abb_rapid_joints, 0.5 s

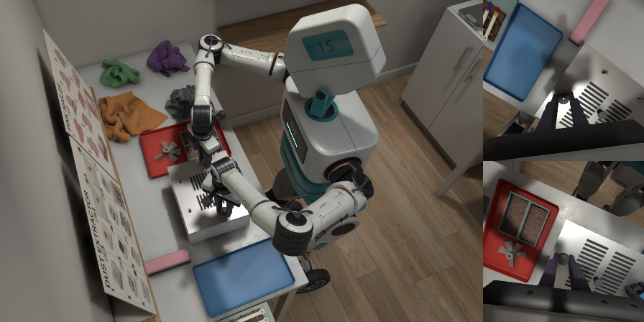R joints 96 32 -91 108 -84 91 -125, 415 -102 138, 0 0 -100, -35 94 0, 25. L joints 120 28 -118 112 -69 70 122, 396 105 139, -1 0 -100, 75 -66 0, 26. Torso joints 337. Base. Camera 541 709 1386, -17 -52 -84, -96 26 3
T_ROB_R: MoveAbsJ [96.0,32.1,-90.5,107.8,-84.4,90.8,-125.0], vmax, fine, tool0;
T_ROB_R: g_MoveTo 25.0;
T_ROB_L: MoveAbsJ [119.8,28.4,-117.6,111.9,-68.7,69.9,121.9], vmax, fine, tool0;
T_ROB_L: g_MoveTo 26.1;
Set_torso [337.3];
Set_base [0.0,0.0,0.0];

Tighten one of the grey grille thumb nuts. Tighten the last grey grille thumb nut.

T_ROB_R: MoveAbsJ [96.8,31.8,-91.6,107.6,-83.9,90.1,-63.5], vmax, fine, tool0;
T_ROB_R: g_MoveTo 0.1;
T_ROB_L: MoveAbsJ [114.4,30.3,-111.3,112.1,-73.1,75.0,62.2], vmax, fine, tool0;
T_ROB_L: g_MoveTo 0.0;
